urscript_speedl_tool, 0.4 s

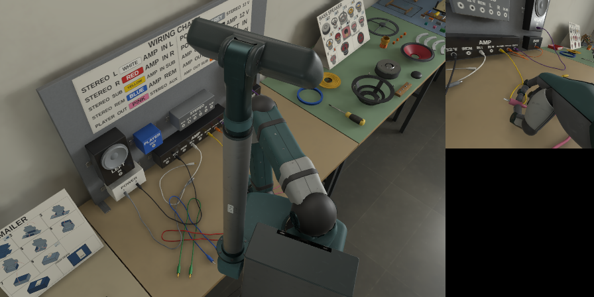R 50 1296 859, -52 84 14, 26 0 97, 0, tips 18 34 107, 23 55 108, 7 44 64. Base. Camera 1326, 0 77 64, 100 0 0

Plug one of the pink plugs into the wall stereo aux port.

speedl(in_tool([0.017, -0.001, -0.030, 0.00, 0.00, 0.00]), a=5)
rq_move(254)
set_thumb([0.000, 0.000, 0.000])
set_index([0.000, 0.000, 0.000])
set_middle([0.000, 0.000, 0.000])
set_base([0.000, 0.000, 0.000])
